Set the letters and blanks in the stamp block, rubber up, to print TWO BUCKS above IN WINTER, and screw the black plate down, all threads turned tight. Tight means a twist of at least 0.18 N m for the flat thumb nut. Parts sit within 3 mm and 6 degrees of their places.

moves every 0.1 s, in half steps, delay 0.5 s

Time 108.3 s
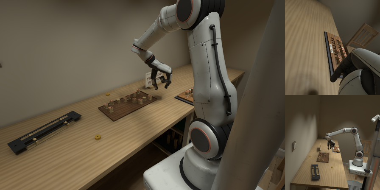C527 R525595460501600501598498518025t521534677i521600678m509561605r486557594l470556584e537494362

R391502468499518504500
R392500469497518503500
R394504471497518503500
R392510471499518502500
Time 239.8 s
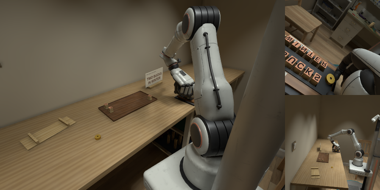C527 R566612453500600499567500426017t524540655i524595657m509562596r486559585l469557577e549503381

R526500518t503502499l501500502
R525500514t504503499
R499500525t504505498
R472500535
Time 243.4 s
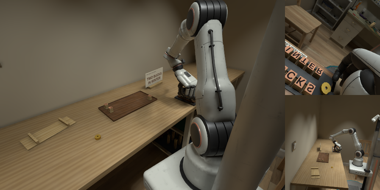C527 R572612448499600500567500426016t522539655i524593657m509562605r486557593l470555584e551500377

R468500515t500501500
R481500488t499499500
R480498477
R471498478t499499500
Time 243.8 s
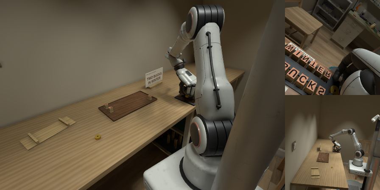C527 R576612453500600499567500426018t525538655i524593656m509562605r486557593l470555584e552503383

R467498486
R474496490
R508498469i500496499
R541498450i500496499
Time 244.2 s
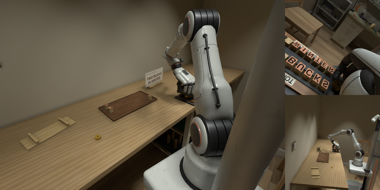C527 R571612455500600499567499426017t525540654i525595656m509562605r486557593l470555584e550504383

R538498472i500499500
R517500505m500500501
R511502524
R519502527t502501500
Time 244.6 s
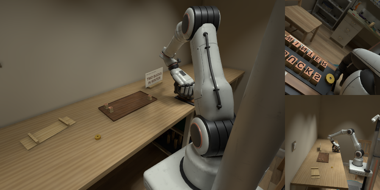C527 R566611453500600499567500426018t525540654i524596657m509562605r486557593l470555584e549503381

R527500521t503502500
R526500510
R501500503t503504499i500501500
R473500500t502505499
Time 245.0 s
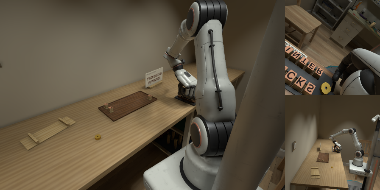C527 R572612448499600500567500426017t522539654i524593657m509562605r486557593l470555584e551501378

R473500500
R490500499
Rt499499500
Rt498499500
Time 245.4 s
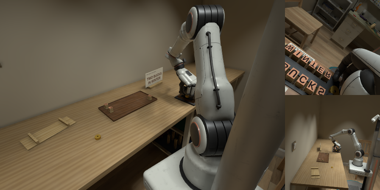C527 R576612452500600499567500426019t524537655i524593656m509562605r486557593l470555584e552502381

R499500502
R501500517t499499500
R501500532
R498500514
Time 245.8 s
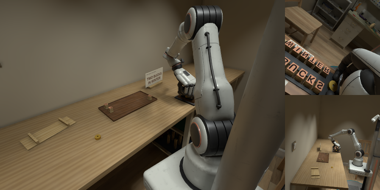C527 R572612453500600499567500426015t526541654i524594656m509562605r486557593l470555584e551503381

R491500489i500498500
R480498477
R473498479i499498500
R471498487
R476496490i500497500
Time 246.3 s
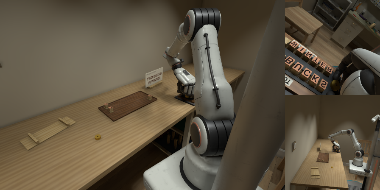C527 R572612457500600499567499426017t524540654i524596656m509562605r486557593l470555584e551505384

R508496469i500496500
R539498449
R539500470i500500499
R517500505
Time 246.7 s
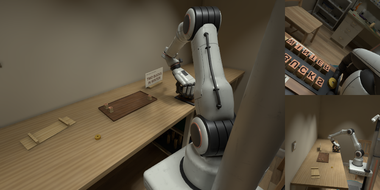C527 R568612453500600499567500426018t524540654i524595657m509562605r486557593l470555584e549503381

R511502524i500501500
R519500527t503501500
R527500521t504502500
R527500515
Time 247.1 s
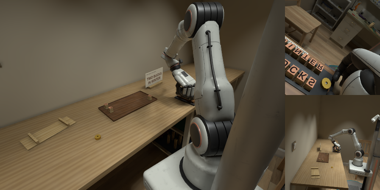C527 R570612447500600500567500426016t524540654i524592657m509562605r486557593l470555584e550500377

R502500526t504505499
R473500533t503506499
R470500516t501502500
R481500488t499499500
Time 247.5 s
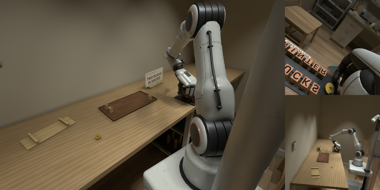C527 R574612451500600499568500426020t522537655i524593657m509562605r486557593l470555584e552502380

R480498477t498498500
R473498479t498499500
R469498486
R474496490
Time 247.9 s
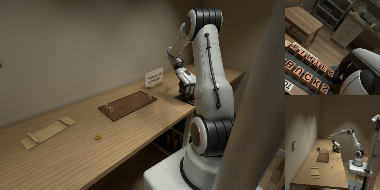C527 R572612457500600499567499426015t526541654i524594657m509562605r486557593l470555584e551505384

R507498471i500498499
R540498452i500498499
R539498470
R517500505
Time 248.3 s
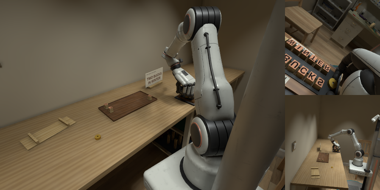C527 R569612453500600499567500426017t525540655i524595657m509562605r486557593l470555584e550503382

R511502524i500500501
R519502527i500501500
R528500519t504502500i500500499
R527500513i500500499
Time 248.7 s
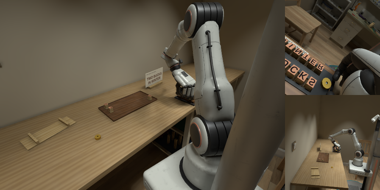C527 R570612447500600500567500426016t524540655i524593656m509562605r486557593l470555584e550500377

R501500523t504505499i500499500
R473500533
R470500516
R481500488t499500500
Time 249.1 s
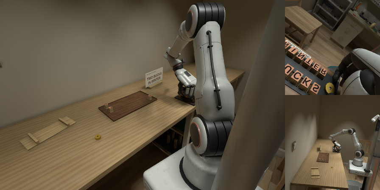C527 R573612451499600499568500426019t521538655i524593657m509562605r486557593l470555584e551501379

R478498476t499499500i500499500
R473498479
R470498489t499499500
R476496490
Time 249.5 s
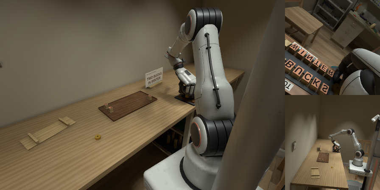C527 R572612457500600499567499426016t526541655i524594656m509562605r486557593l470555584e551505384

R508496469i500497500
R541498450
R539500470i500499500
R517500505
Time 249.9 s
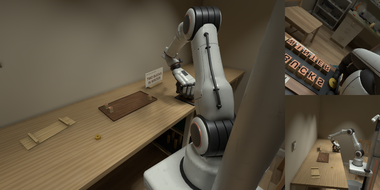C527 R568612453500600499567500426017t525540655i524595657m509562605r486557593l470555584e549503381

R511502524
R519502527t503501500
R527500521t504502500
R527500515t505504499
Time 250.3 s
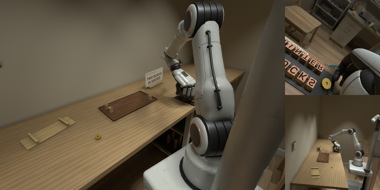C527 R570612447500600500567500426017t524540655i524593657m509562605r486557593l470555584e550500377

R501500523t504506499
R473500533
R470500516t500502500i500501500
R480500490t499499500
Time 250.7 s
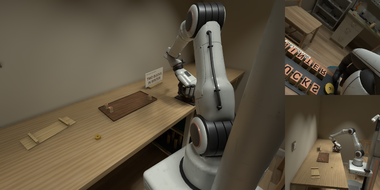C527 R573612450500600499567500426019t521537655i524594657m509562605r486557593l470555584e552501379

R478500476t498498500
R473498479i499499500
R469498486i499498500
R476496488i500497499
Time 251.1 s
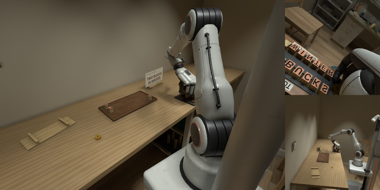C527 R573612456500600499567500426015t526541655i524593657m509562605r486557593l470555584e551504384

R508496469i500496499
R541498450
R537500470i500499500
R517500505i500501500
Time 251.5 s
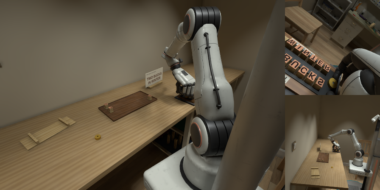C527 R569612453500600499567500426017t525540655i524596657m509562605r486557593l470555584e550503382

R513502527
R519502527t503501500
R528500519
R526500510t505504499
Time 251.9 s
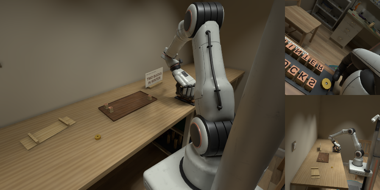C527 R570612447500600500567500426016t524539655i524593656m509562605r486557593l470555584e551500377

R501500504t504506499
R475500501t503507498
R473500498t499504499i500499500
Rt498503499i501496499m500500497r499501498l500501498
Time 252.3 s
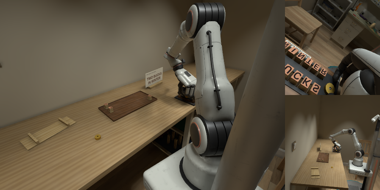C527 R574612451499600499568500426020t522536655i524594656m509562605r486557593l470555584e552502380

Rt498504498i501494498m500499495r500500496l501500496
Rt499498501i500501501m500500501r500500501l500500501
R501498503t499497501
R500498519t499496501
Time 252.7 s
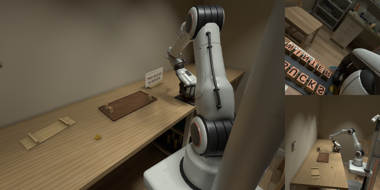C527 R574612452500600499567500426016t527540655i524594656m509562605r486557593l470555584e552502381

R498498533t499498500
R496500513t499500500i499501500
R491500489t500501500
R480500477i499498500
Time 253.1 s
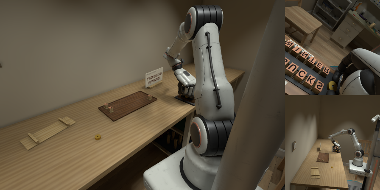C527 R572612452500600499567500426013t525542654i525591656m509561604r486557592l470555583e551502381

R473498479
R469498486i500498500
R476496490
R508498469i500497499
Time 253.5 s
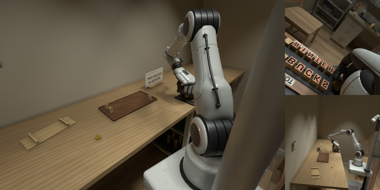C527 R572612456500600499567499426018t524539655i524595656m509562606r486557594l470555585e551504383

R541498450i500497499
R537498470i500499500
R517500505
R511502524i500501500
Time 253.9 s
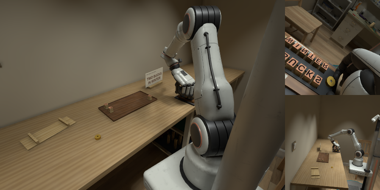C527 R567612453500600500567500426017t524540655i524595657m509562606r486557594l470555585e549503381

R519502527t503500500
R528500519t505502500
R527500515
R502500526t505505499
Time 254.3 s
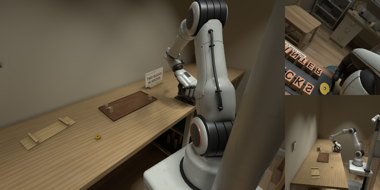C527 R572611446499600500567500426017t523539655i524593656m509562606r486557594l470555585e551499376

R473500533t503506499
R468500515t500502499
R481500488t498500500
R480498477t498499500i500499500
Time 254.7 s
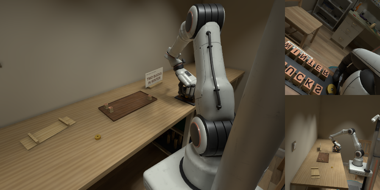C527 R575612452500600499568500426021t523536655i524594656m509562606r486557594l470555585e552502381

R473498479
R469498486t499499500i500498500
R476496488
R509496469i500496499
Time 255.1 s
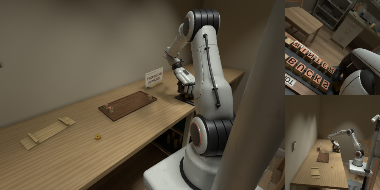C527 R572612456500600499567499426015t526541654i525595656m509562606r486557594l470555585e551504383

R540498452
R536500471i500499500
R517500505i500501500
R513502525
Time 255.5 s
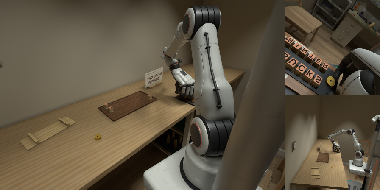C527 R566612453500600499567500426017t524540654i524596657m509562606r486557594l470555585e549502381

R519502525t503501500
R528500519t504502500
R527500515t505503500
R502500526t505505499
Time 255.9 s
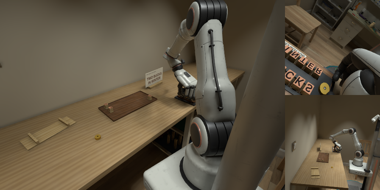C527 R571612446499600500567500426017t523539655i524593656m509562606r486557594l470555585e551499376

R473500533t503506499
R468500515t500502499
R481500488t498500500
R480498477t498499500
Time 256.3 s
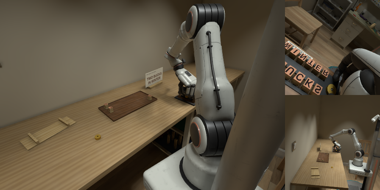C527 R574612451500600499568500426020t522536655i524593656m509562606r486557594l470555585e552502380

R473498479
R471498487t499499500i499498500
R476496490i500497500
R510496469
